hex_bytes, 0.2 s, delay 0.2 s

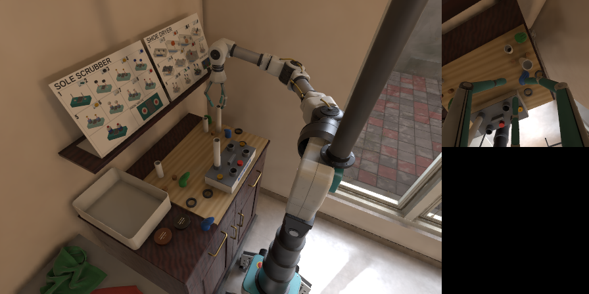R -14 764 1126, 0 100 -1, 99 0 11, 49, tips 0 -30 200, 27 15 200, -27 15 200. Base. Camera 1019, 0 69 72, 100 0 0

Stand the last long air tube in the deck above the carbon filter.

8958098768037FE814B8E800800800800800800800800800800800800
